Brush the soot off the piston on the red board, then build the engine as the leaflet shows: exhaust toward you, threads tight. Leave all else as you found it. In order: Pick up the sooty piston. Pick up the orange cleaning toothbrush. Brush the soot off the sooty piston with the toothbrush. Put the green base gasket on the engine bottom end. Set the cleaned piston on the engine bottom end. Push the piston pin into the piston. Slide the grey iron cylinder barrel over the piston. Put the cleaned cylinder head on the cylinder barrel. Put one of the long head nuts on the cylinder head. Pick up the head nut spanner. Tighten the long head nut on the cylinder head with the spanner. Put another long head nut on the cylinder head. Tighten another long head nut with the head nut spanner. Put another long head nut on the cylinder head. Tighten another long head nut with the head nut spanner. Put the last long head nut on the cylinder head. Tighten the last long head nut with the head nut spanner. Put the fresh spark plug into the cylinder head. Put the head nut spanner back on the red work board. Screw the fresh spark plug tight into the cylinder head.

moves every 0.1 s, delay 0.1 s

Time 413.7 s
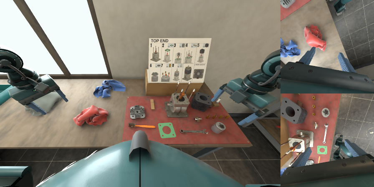C546 R589585306500600500536500407110e634539246 L406585310500600500438500422075e366537248 E500546

hold
hold
hold
B500497500
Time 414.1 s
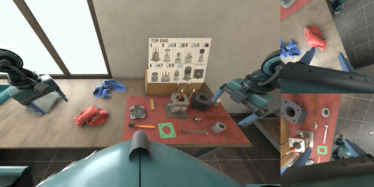C546 R589585306500600500536500407110e634539246 L406585310500600500438500422075e366537248 E500546

B500493500
B501489500
B502486500
B502482501
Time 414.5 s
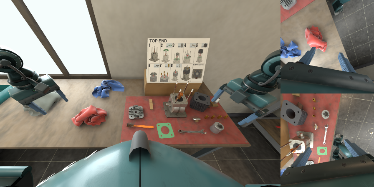C546 R589585306500600500536500407110e633539246 L406585310500600500438500422075e365537248 E500546

B502478501
B502475501
B503473500
B503470500
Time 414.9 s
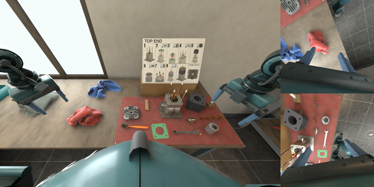C546 R589585306500600500536500407110e632539245 L406585310500600500438500422075e364537248 E500546

B503467500
B503465501
B504463501
B504462501
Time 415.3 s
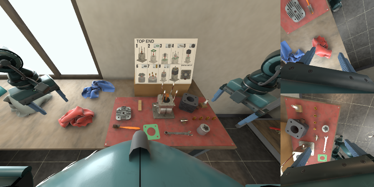C546 R589585306500600500536500407110e632539245 L406585310500600500438500422075e364537248 E500546

B504461501
B503461501
B504461500
B504460500
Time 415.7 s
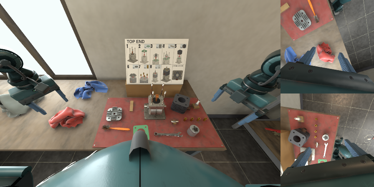C546 R589585306500600500536500407110e631539245 L406585310500600500438500422075e363537248 E500546

B504461501
B503462501
B503464501
B503465501
